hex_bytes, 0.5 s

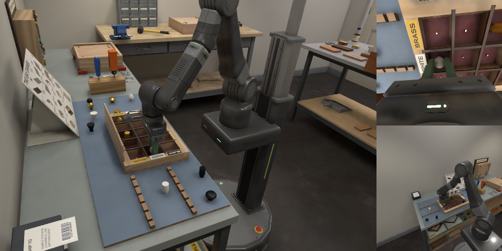R -92 608 822, 0 100 0, -42 0 91, 26. Base. Camera 660, 3 52 85, 100 -6 0

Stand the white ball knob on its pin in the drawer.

7F77FC855800800800ABD800800800
